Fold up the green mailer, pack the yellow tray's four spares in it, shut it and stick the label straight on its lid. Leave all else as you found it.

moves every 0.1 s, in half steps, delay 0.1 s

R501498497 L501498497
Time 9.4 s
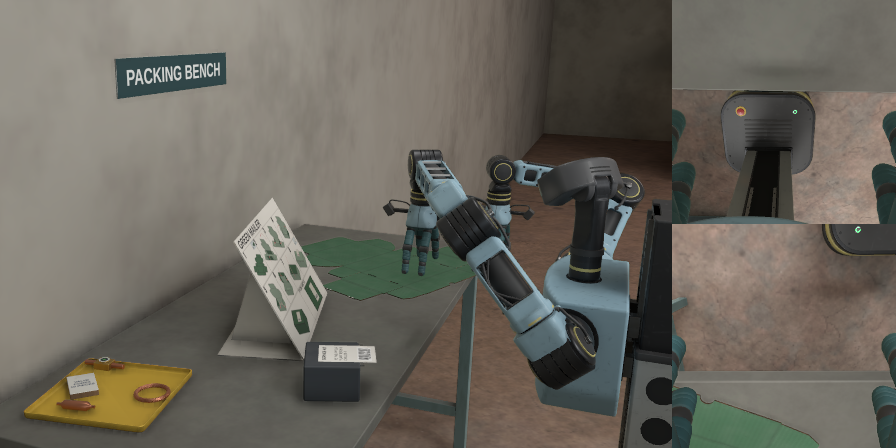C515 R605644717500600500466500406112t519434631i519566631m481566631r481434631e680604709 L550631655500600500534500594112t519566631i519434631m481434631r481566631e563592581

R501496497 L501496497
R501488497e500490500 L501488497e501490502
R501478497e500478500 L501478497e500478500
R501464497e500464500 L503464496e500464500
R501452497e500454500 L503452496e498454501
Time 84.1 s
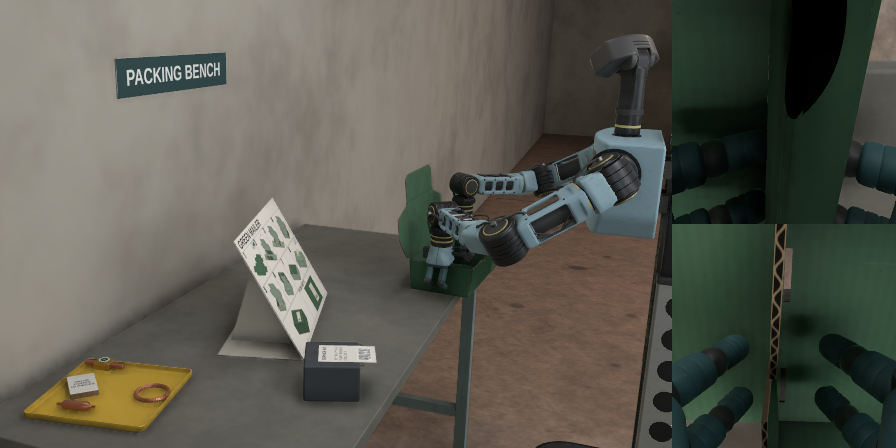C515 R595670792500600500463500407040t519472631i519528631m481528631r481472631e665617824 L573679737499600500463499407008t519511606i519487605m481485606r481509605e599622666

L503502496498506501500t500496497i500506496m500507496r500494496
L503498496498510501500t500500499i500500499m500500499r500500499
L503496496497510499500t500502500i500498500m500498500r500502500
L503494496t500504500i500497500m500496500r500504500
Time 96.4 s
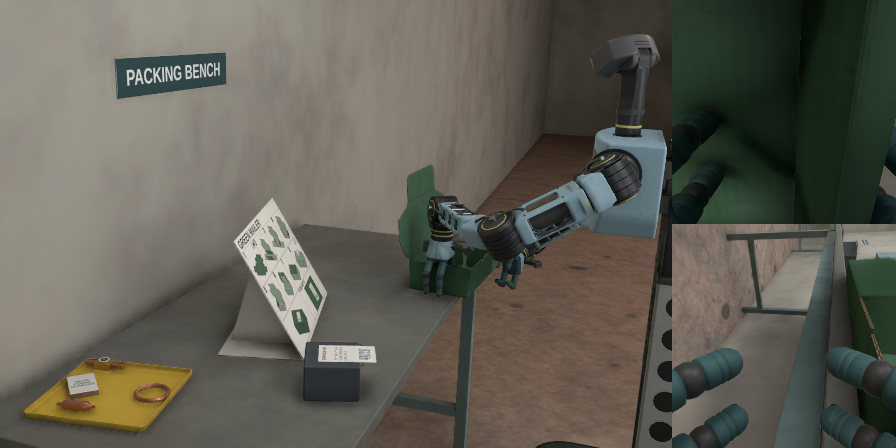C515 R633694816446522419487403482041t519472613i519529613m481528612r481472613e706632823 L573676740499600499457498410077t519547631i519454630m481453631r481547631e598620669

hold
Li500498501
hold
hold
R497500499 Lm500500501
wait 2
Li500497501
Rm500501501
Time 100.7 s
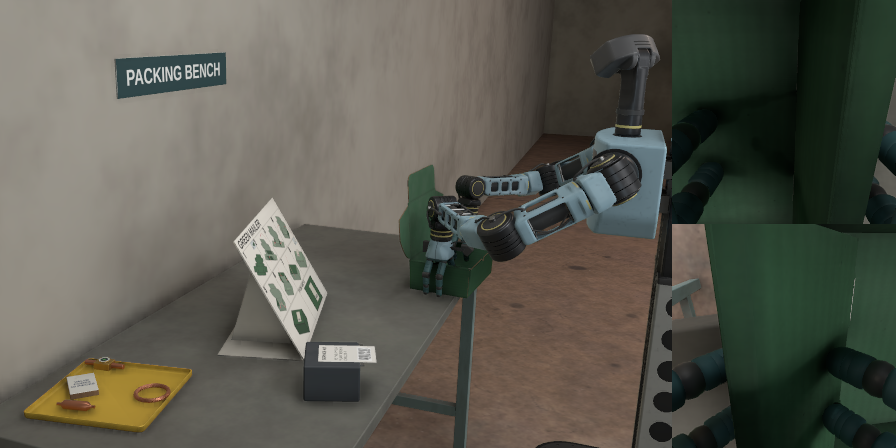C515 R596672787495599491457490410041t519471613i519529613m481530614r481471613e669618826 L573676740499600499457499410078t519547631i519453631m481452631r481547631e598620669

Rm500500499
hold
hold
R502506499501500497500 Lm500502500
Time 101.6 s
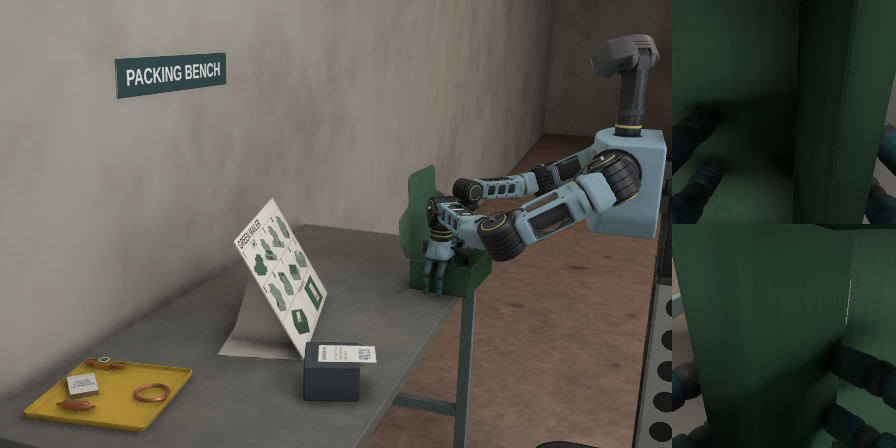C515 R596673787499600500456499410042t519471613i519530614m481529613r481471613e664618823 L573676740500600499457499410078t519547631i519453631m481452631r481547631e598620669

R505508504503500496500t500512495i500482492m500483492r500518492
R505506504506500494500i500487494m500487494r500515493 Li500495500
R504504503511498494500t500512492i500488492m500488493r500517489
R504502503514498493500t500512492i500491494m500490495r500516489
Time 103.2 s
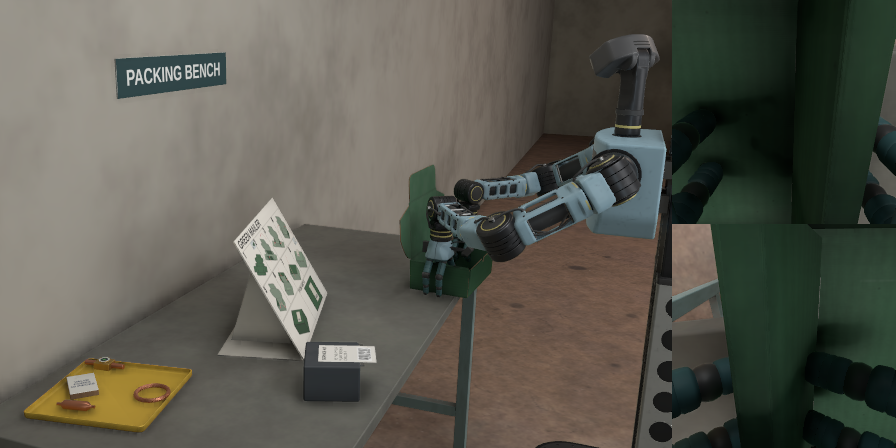C515 R598675789498600498456498410017t519483608i519516608m481516607r481483608e667618825 L573676740500600499456499410079t519547631i519452631m481452631r481547631e598620669

R505502504487500505500 Li500496500
R505502504490500503500
Lm500504501
Li500496501
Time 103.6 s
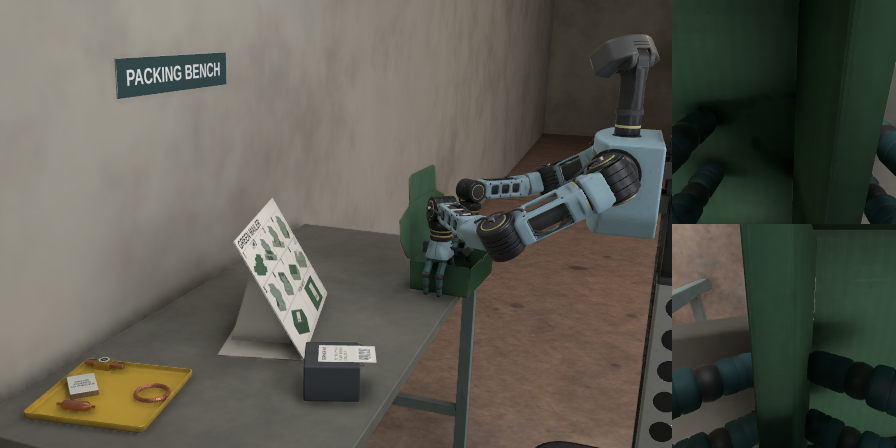C515 R598674789495599490457489411017t519484607i519517609m481517608r481484607e670618827 L573676740500600499456499410079t519547631i519453631m481453631r481547631e598620669

hold
hold
R503502501511500492500t500504497i500493496m500492495r500508494
R502498499527500486500t500501500i500498499m500497499r500502499
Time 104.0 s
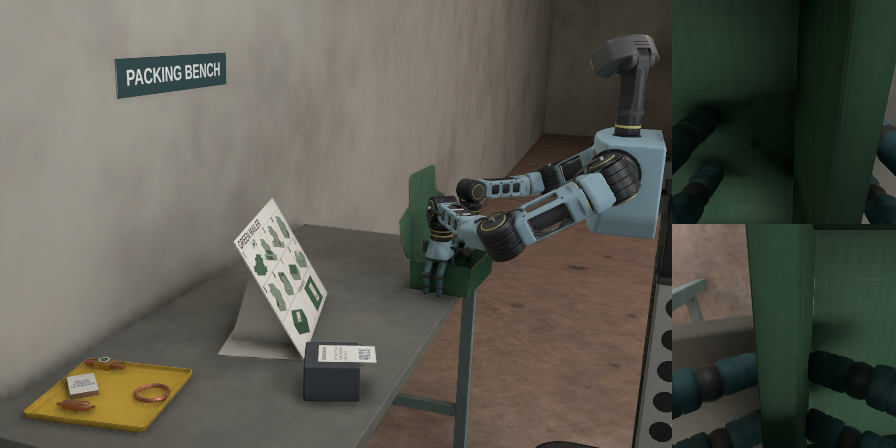C515 R598674789494599489457488411017t519484607i519517609m481517608r481484607e670618827 L573676740499600499456499410078t519547631i519453631m481453631r481547631e598620669

R502496499537500480500t500499500i500501500m500501500r500499500
R502494499541500479500t500498499i500502500m500502500r500498499
R500494500532500483500
Rt500500499r500500499
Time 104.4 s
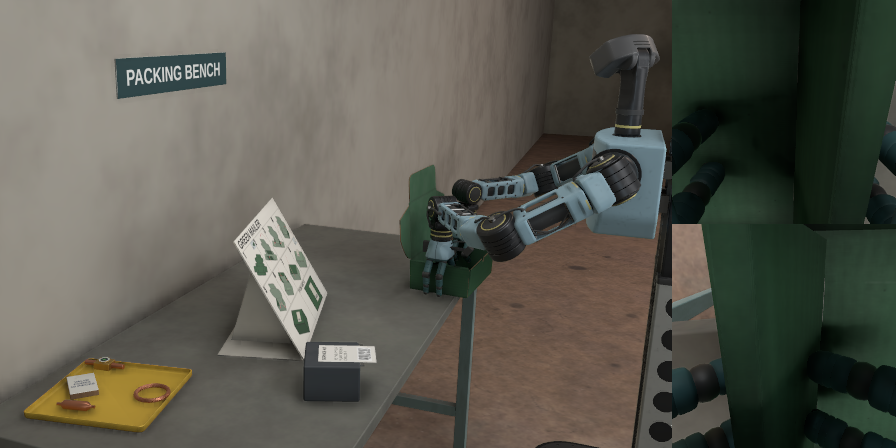C515 R598674790504600508456509410021t519481608i519519609m481518608r481481608e664618823 L573676740499600499456499410078t519547631i519453631m481454631r481547631e598620669

Rr500501499
hold
Rt500502499r500502499
hold
Rt500500501i500498499m500499500r500501500 Li500495500
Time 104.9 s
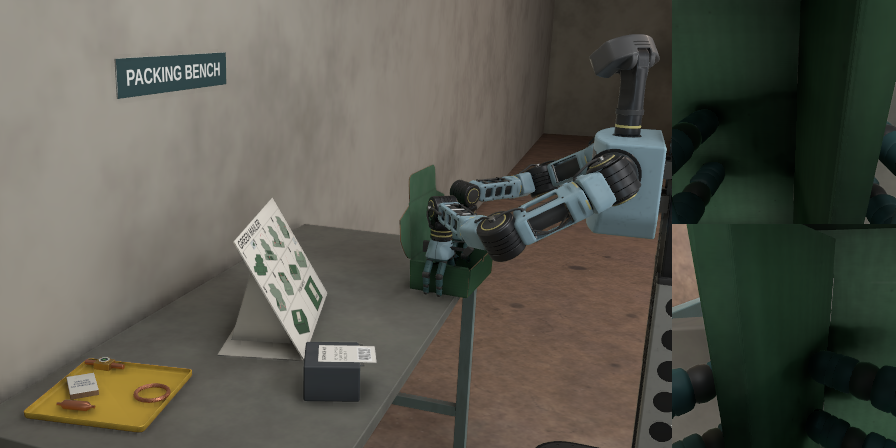C515 R598674790507599513457515411022t519481608i519520609m481519608r481481608e660617821 L573676740499600499456499410078t519547631i519453631m481454631r481547631e598620669

R501500502t500503500i500494497m500494498r500505498 Lm500502500
R502498504t500506497i500490494m500490495r500510495
R503498505t500507496i500489494m500490494r500511494
R503498505i500491495
R503498505495500503500
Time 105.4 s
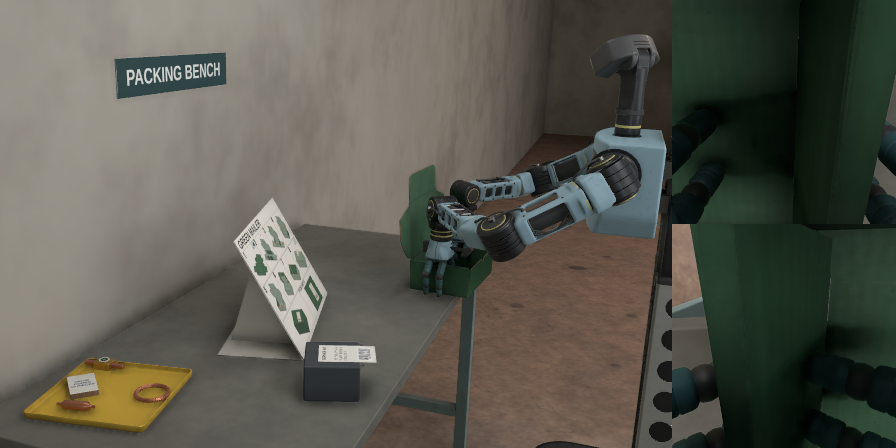C515 R598674790507599513457515411018t519483608i519517608m481517608r481483608e660617821 L573676740499600499456499410078t519547631i519453631m481453631r481547631e598620669

R503496505489500506500 Lm500503501
R503496505482500509500t500504497
R503496505481500510500m500491494
R502496504479500511500
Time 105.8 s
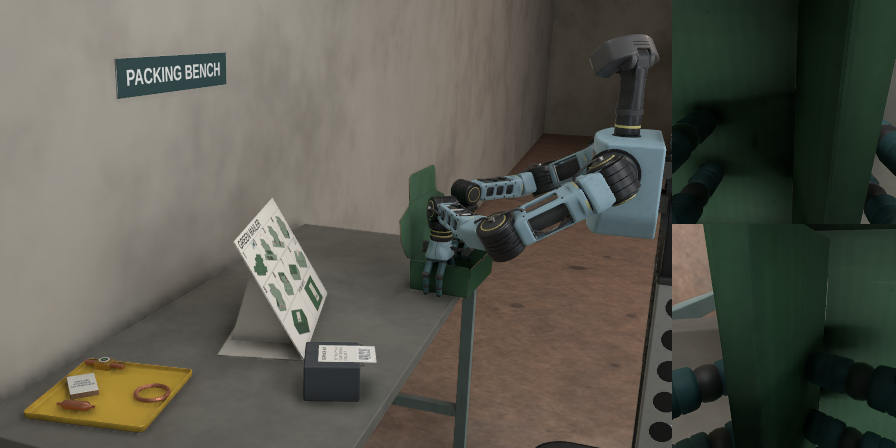C515 R598674790504600508457510410017t519484607i519517608m481517608r481484608e663617823 L573676740499600499456499410079t519547631i519452631m481453631r481547631e598620669

R501494502479500511500r500506495
R501494502481500510500
R501494502484500508500r500506496 Li500497500
R501494502489500506500
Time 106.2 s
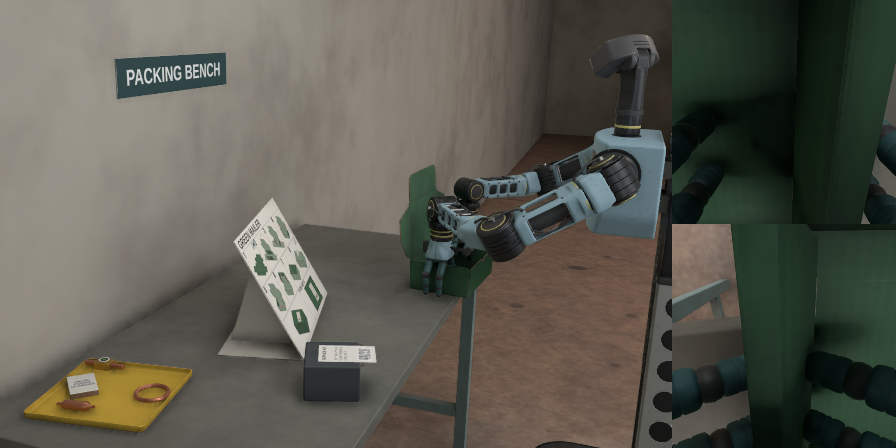C515 R598674790499600498456497410015t519485607i519516608m481516608r481485607e667618825 L573676740499600499456499410079t519547631i519453631m481453631r481547631e598620668

R501494502493500504500
Ri500492494 Li500497501
hold
Rr500505497
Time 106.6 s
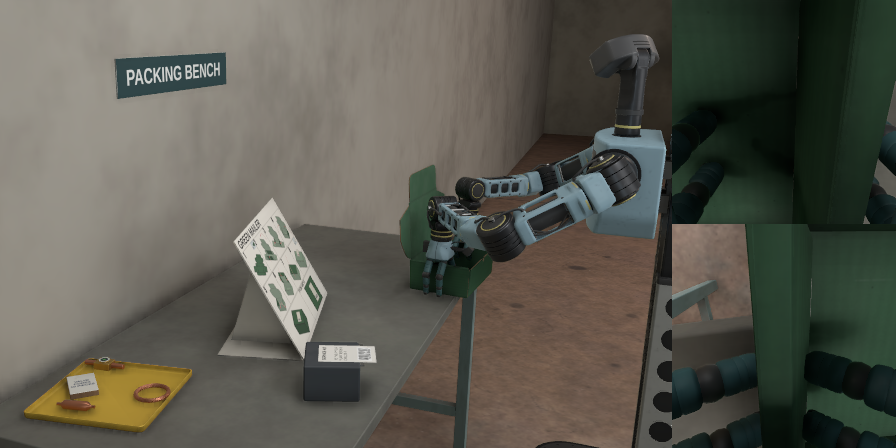C515 R598673790497600493456492410015t519485606i519516608m481516608r481485606e669618826 L573676740499600499456499410078t519547631i519453631m481453631r481547631e598620668

R500496504 Lm500503501
Rt500504497i500490492m500490492r500507495
R499496503498500501500t500507495i500485487m500485488r500512491
R500498500495500503500r500513491
R499498498489500506500m500486488
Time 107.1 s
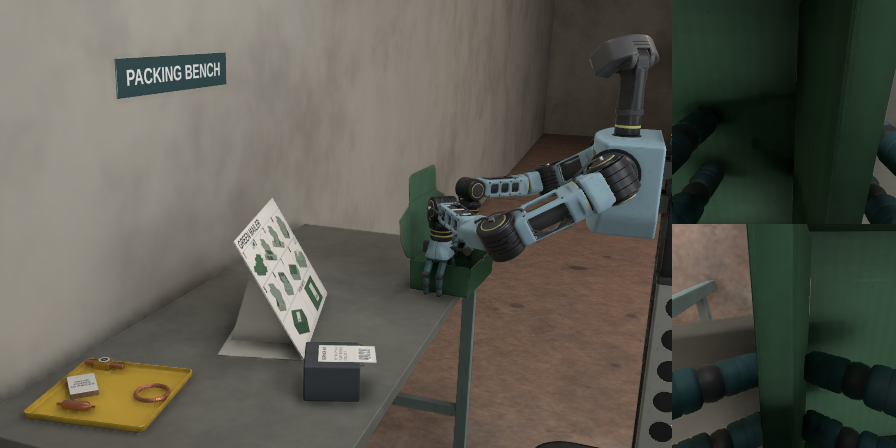C515 R598673790497600493456492410013t519485606i519515608m481515607r481486606e669618826 L573676740499600499456499410078t519547631i519453631m481453631r481547631e598620669

R499496498484498508500t500506495i500488490m500488490
R497494495479498511500t500509494i500490494m500489493r500514492
R498494496477500512500i500490495m500490494
R498494496479500511500
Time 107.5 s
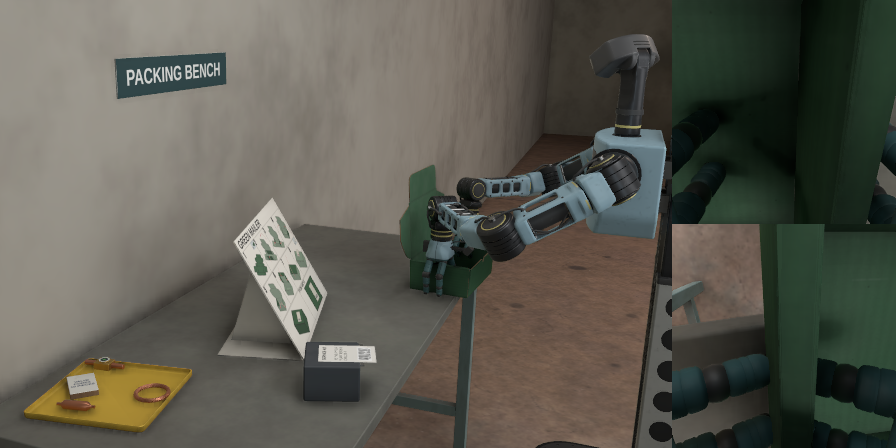C515 R598674790493599486457484411004t519488606i519509605m481509604r481489605e672618828 L573676741499600499456499410077t519547631i519454631m481454631r481547631e598620669

R498494496482500509500i500489492m500489491
R498496496488498507500i500488490m500488489r500513490 Li500495500m500501500
hold
hold
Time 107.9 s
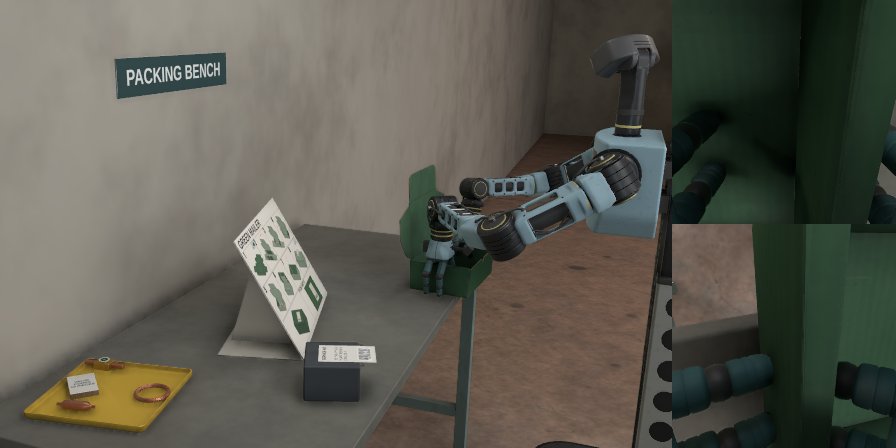C515 R598673790488596476458473413004t519489606i519509607m481510607r481489606e676619829 L573676741499600499456499410077t519547631i519454631m481454631r481547631e598620669

Lm500501501
R498496496498500501500 Lm500500501
Li500495500
R498498496500500500500
R501500497512500493500
R503502501527500486500 Li500494500
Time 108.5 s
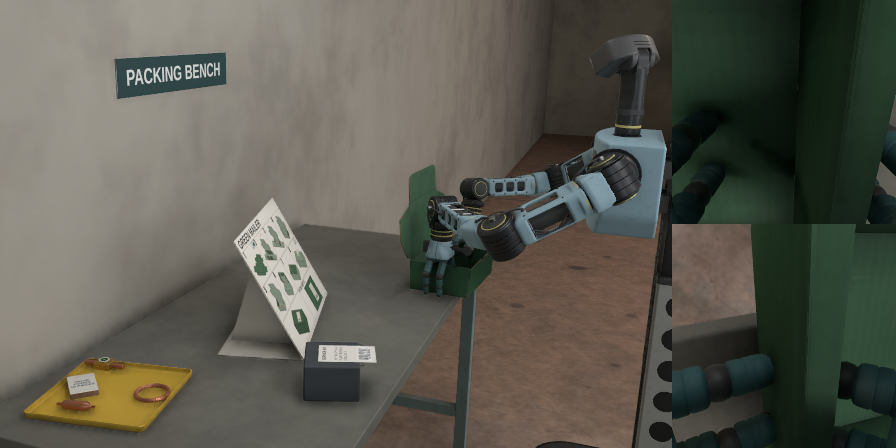C515 R598673790487596475458472414004t519489606i519509607m481510607r481489606e676619829 L573676740499600499456499410078t519547631i519453631m481454631r481547631e598620668

R501502502537498480500e448490482
R502502504542498480500
R501502502533500485500
R501500502
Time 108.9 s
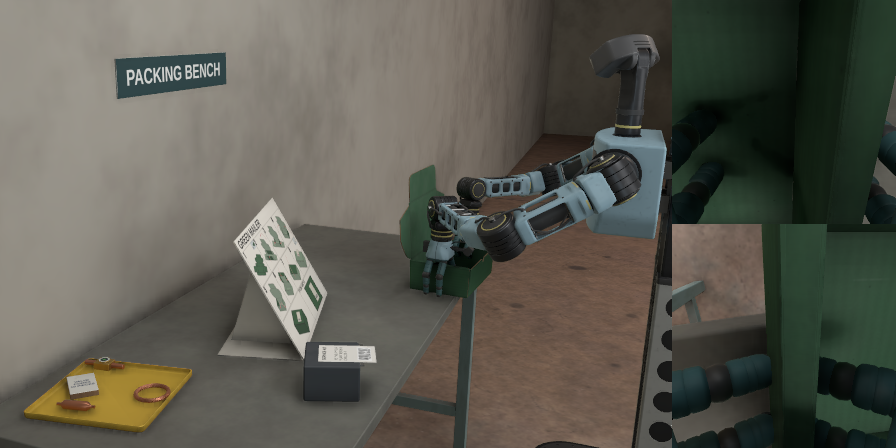C515 R598674790495599490457489410003t519489606i519509606m481509605r481489606e670618827 L573676740499600499456499410079t519547631i519453631m481453631r481547631e598620668

Ri500490492m500489491 Li500495501
hold
hold
Li500496500
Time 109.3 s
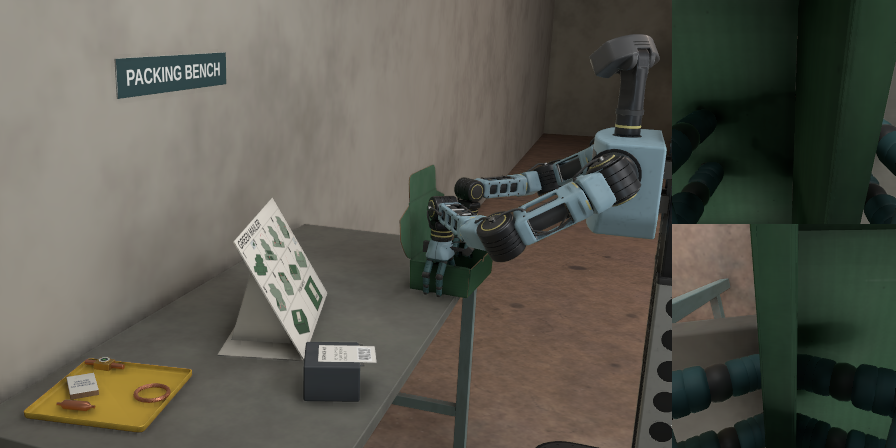C515 R598674791499600499456499410003t519489606i519508605m481509605r481489606e667617826 L573676740499600499456499410079t519547631i519452631m481453631r481547631e598620668

Ri500490494m500489492
hold
R501500502 Lm500501500
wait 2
R501508502502500499500t500506496i500493497m500492495r500511492
R501516502504500498500t500504497i500496499m500495497r500509494
R501524502505498497500t500503498i500497500m500496498r500507496 Li500497500
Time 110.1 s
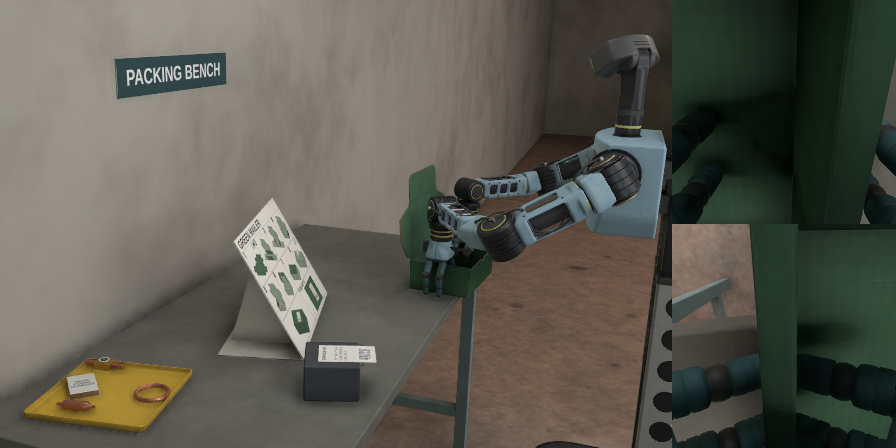C515 R598674791499600499456499410003t519489606i519509606m481509605r481489606e667617826 L573676740499600499457499410079t519547631i519452631m481452631r481547631e598620669

R502532504i500499501m500497499r500506497 Li500497501m500502501
R502538504503500496500t500501500i500497499r500505498
R503542501i500497499m500498499r500504498
R503546501501500497500i500498500m500498501r500503500 Li500498501
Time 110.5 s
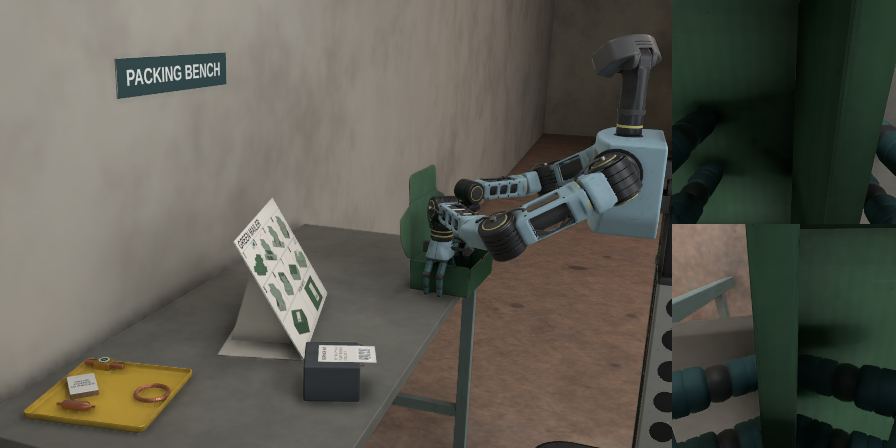C515 R598675791500600502456501410004t519489606i519509604m481509604r481489605e666617825 L573676740499600499457499410079t519547631i519452631m481452631r481547631e598620669

R504550503t500501500m500499502 Lm500503500
R501544502t500500501r500502502
R501534502
L502518499
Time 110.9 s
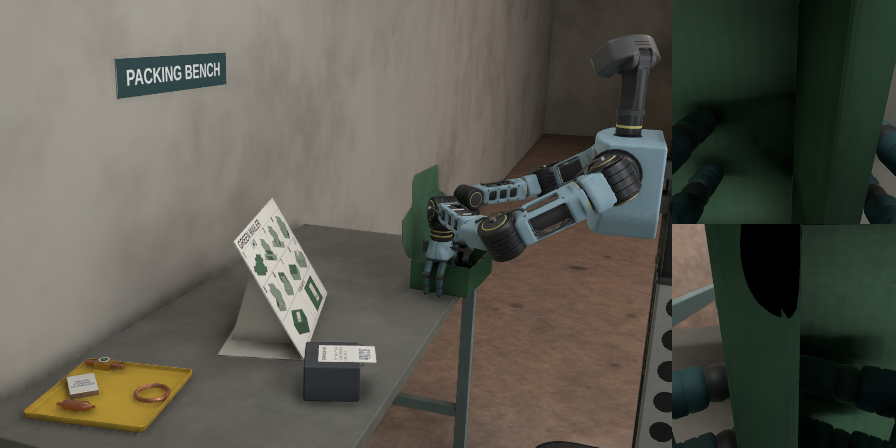C515 R598679791500600502456502410005t519488606i519509604m481510604r481489605e666619824 L573676740499600499457499410079t519547631i519452631m481453631r481547631e598620669

Ri500499501
Rm500499501 Li500499500m500503500
hold
Li500499501
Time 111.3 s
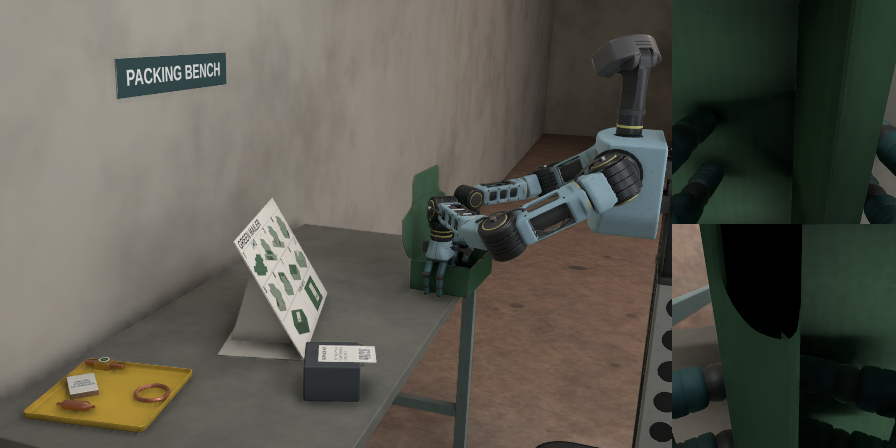C515 R598679791500600502456502410005t519488606i519509604m481510604r481489605e666619824 L573676740499600499457499410079t519547631i519452631m481453631r481547631e598620669

Ri500499502 Lm500503501
hold
hold
R501514502t500502499i500497500m500497500r500504500 L502490499496500502500
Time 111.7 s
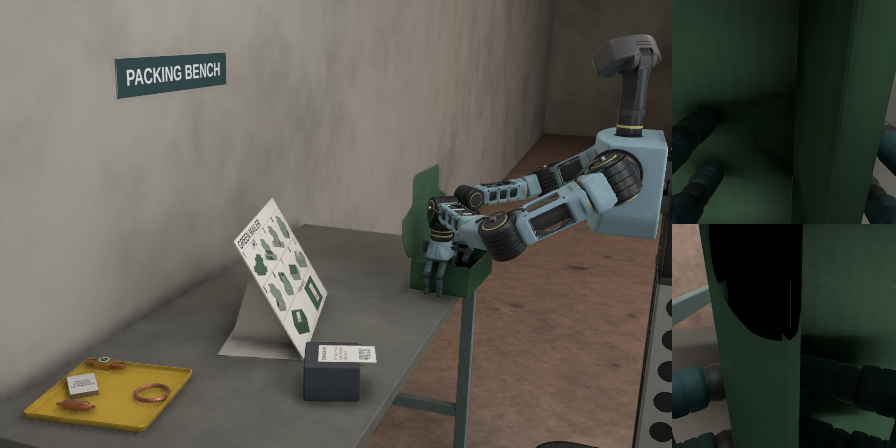C515 R598679791500600502456502410005t519488606i519510605m481510605r481489605e666619824 L573676740499600499457499410079t519547631i519452631m481453631r481547631e598620669

R500506500497498499500t500506496i500492495m500492496r500509495 L503462496500500500500i500499501
R501504497496496500500t500508494i500488491m500488492r500513492 L507436492500496500500
R503504492497492499500t500508494i500488491r500513491 L517422484500492500500i500501500m500499500
R504504486497486499500 L527426474500488500500
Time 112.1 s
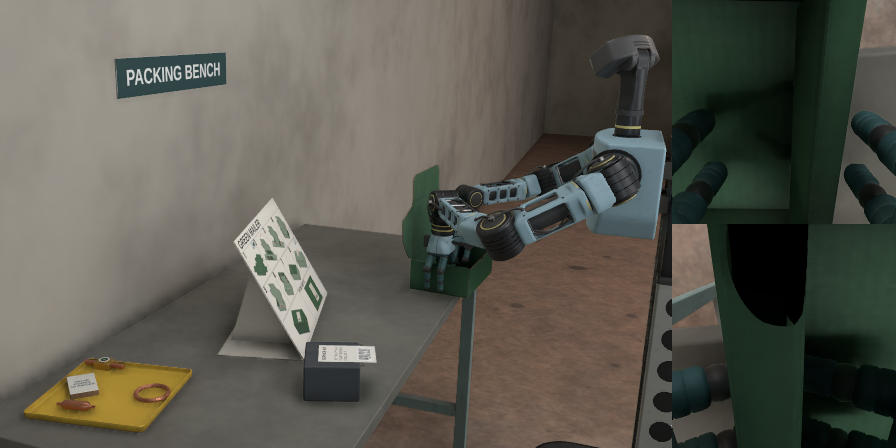C515 R598679791500600501457501410003t519489606i519509605m481509604r481489605e667619824 L573670740499600499458499409080t519547631i519451632m481455632r481547631e597619668

R504504482499484498500 L532438470500486500500
R504504482499486498500r500514491 L524458474500488500500i500501499
hold
R503504489
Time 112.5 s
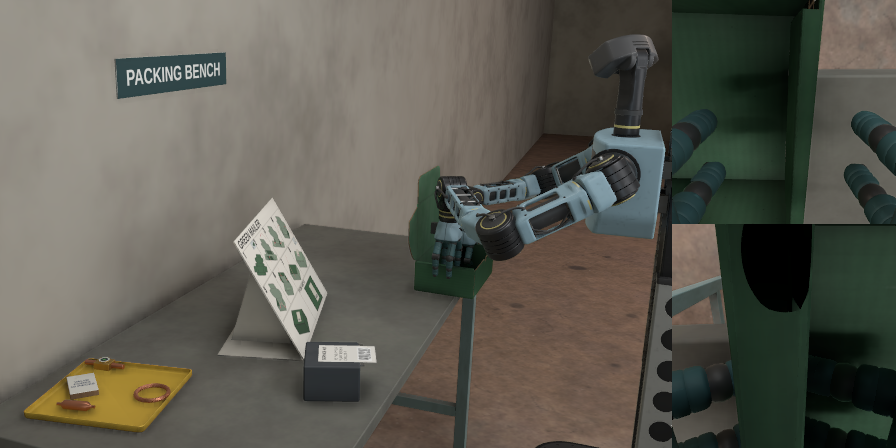C515 R598679789500600501463501407003t519489606i519509605m481508605r481489605e666619824 L577661736499600500464499407078t519547631i519453631m481454632r481547631e596617663

hold
hold
L501500497
hold
B501505500
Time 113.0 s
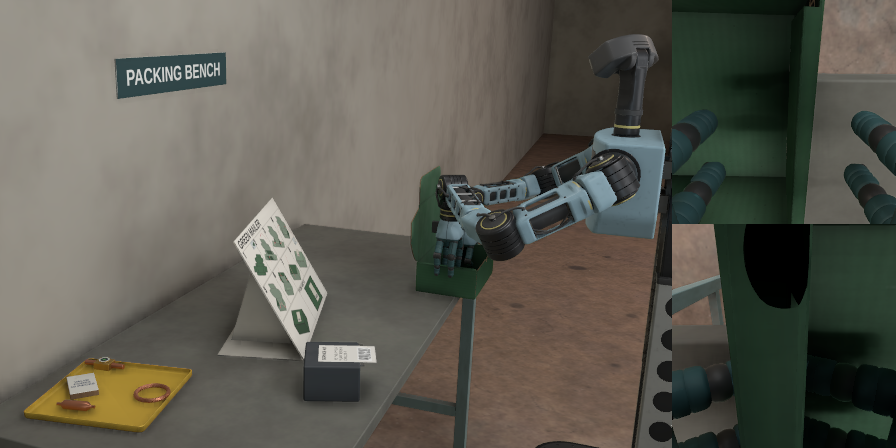C515 R598679789500600501464501407003t519489606i519509605m481508605r481489605e666619824 L578660735499600499465499406078t519547631i519453631m481454632r481547631e596617662

B502513499
B504522498
B506531498
B507540498
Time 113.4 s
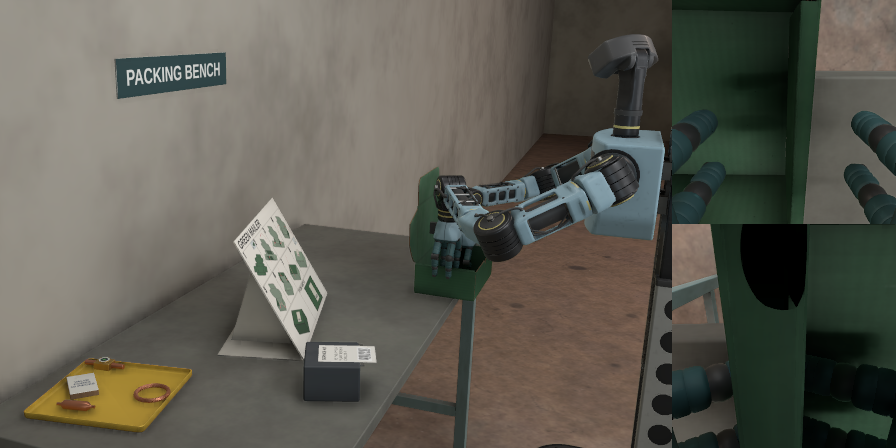C515 R596679784500600501464500407003t519489606i519509605m481508605r481489605e664619820 L575660731499600499464499407078t519547631i519453631m481454632r481547631e593617658

B509547497
B510553496
B511559495
B511564495
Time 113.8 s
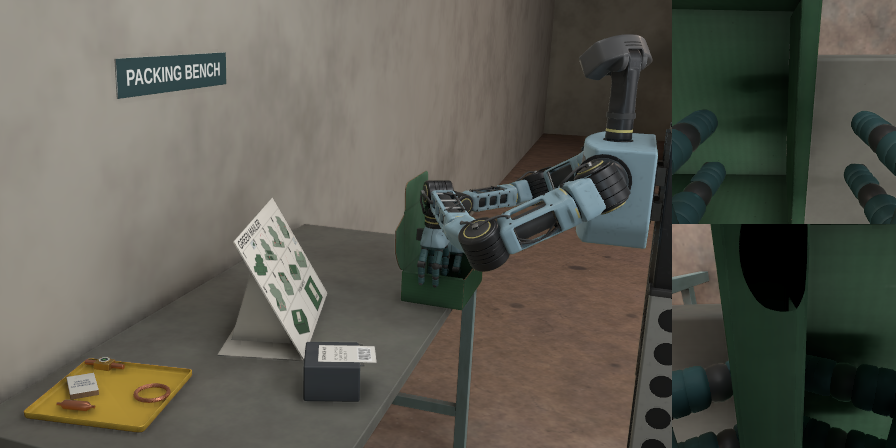C515 R585679766500600501463501407003t519489606i519509605m481508605r481489605e655619803 L564660713499600499464499407078t519547631i519453631m481454632r481547631e583617642

B512567495
B512569496
B513570495
B513569495
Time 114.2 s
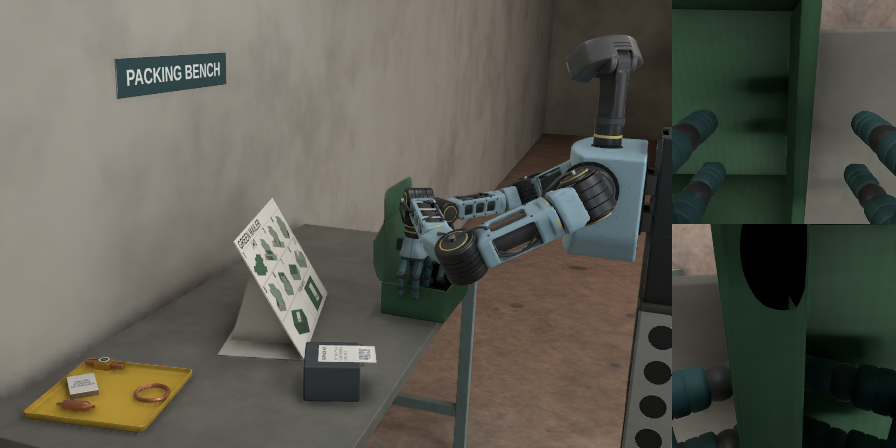C515 R571679742500600501462501408003t519489606i519509605m481508605r481489605e641619779 L549660690499600499462499407078t519547631i519453631m481454632r481547631e567617619

B512567495
B511565496
B511561496
B511555496
